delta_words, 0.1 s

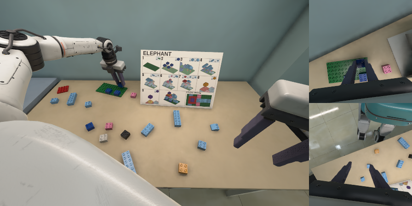R 244 269 102, 0 100 0, -87 0 50, 70. L -224 453 609, 5 98 17, 95 0 -30, 30. Base. Head 30 47. Camera 502, 0 73 69, 100 0 0

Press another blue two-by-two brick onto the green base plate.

L right 1 down 7 close 10 B500500500
